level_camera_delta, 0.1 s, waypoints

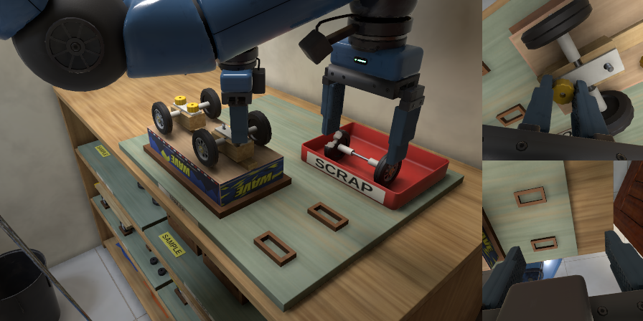R 153 232 434, 0 100 0, 60 0 -80, 94. L -11 303 602, 0 100 0, 6 0 100, 25. Base. Camera 1248, -2 52 86, 100 3 0

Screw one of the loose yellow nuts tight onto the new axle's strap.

R500500500501500500500 L500500500500578500494 B499500500
